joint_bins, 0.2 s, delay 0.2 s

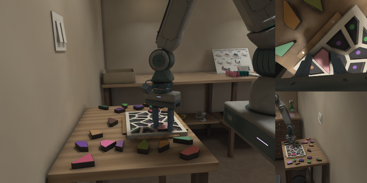R joints -11 27 -17 134 21 22 -77, 415 -26 30, 0 0 -100, 80 -60 0, 44. Torso joints 494. Base. Camera 494 641 288, 1 -98 -20, -100 0 -3

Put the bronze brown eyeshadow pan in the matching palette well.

122 122 123 128 123 135 134 102 128 128 128 128
